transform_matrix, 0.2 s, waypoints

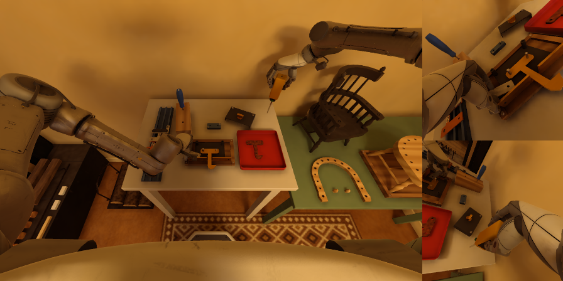R 739 -291 223, 4 -2 -100, 43 90 0, 36, tips 14 23 134, 25 75 136, 7 75 136, -10 75 132. L 518 102 24, 0 0 -100, -98 20 0, 8, tips 17 -34 123, 18 -67 124, 7 -48 69, -11 -46 61. Base. Head 0 55. Camera 130 -1 680, 57 0 -82, 0 -100 0
right matrix: -0.901 0.433 0.035 0.739 0.432 0.901 -0.018 -0.291 -0.039 -0.001 -0.999 0.223; gripper: 0.036; thumb: 0.014 0.023 0.134; index: 0.025 0.075 0.136; middle: 0.007 0.075 0.136; ring: -0.010 0.075 0.132
left matrix: -0.197 -0.980 -0.001 0.518 -0.980 0.197 -0.002 0.102 0.002 0.000 -1.000 0.024; gripper: 0.008; thumb: 0.017 -0.034 0.123; index: 0.018 -0.067 0.124; middle: 0.007 -0.048 0.069; ring: -0.011 -0.046 0.061
base: 0.000 0.000 0.000
head: 0.000 0.959

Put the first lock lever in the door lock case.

right matrix: -0.901 0.433 0.036 0.738 0.432 0.901 -0.018 -0.290 -0.040 0.000 -0.999 0.224; gripper: 0.021; thumb: 0.015 0.062 0.120; index: 0.022 0.052 0.128; middle: 0.007 0.063 0.131; ring: -0.011 0.069 0.130
left matrix: -0.205 -0.979 0.004 0.518 -0.979 0.205 -0.002 0.103 0.001 -0.005 -1.000 0.044; gripper: 0.000; thumb: 0.018 -0.046 0.118; index: 0.020 -0.055 0.118
base: 0.000 -0.001 0.000
head: -0.005 0.950
